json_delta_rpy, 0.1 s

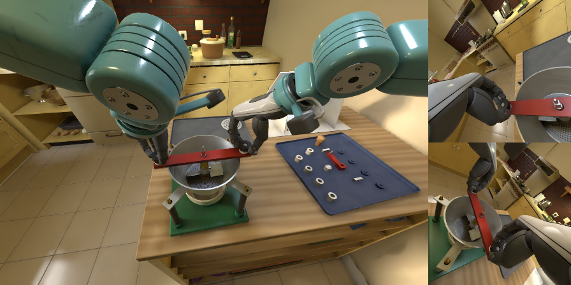R 439 -61 1057, -1 -1 -100, 68 73 -1, 20, tips 15 29 124, 24 63 126, 7 66 126. L 399 132 1059, 0 0 -100, -69 -73 0, 21, tips 16 -30 124, 24 -67 125, 6 -65 125. Base. Camera 179 3 1300, 74 2 -67, 3 -100 0

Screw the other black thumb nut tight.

{"right": {"position": {"x": -0.6, "y": 0.0, "z": -0.7}, "rotation": {"roll": 0.1, "pitch": 0.4, "yaw": -11.3}, "grip": 0.06}, "left": {"rotation": {"roll": 0.3, "pitch": 0.1, "yaw": -10.8}, "grip": 0.07}}
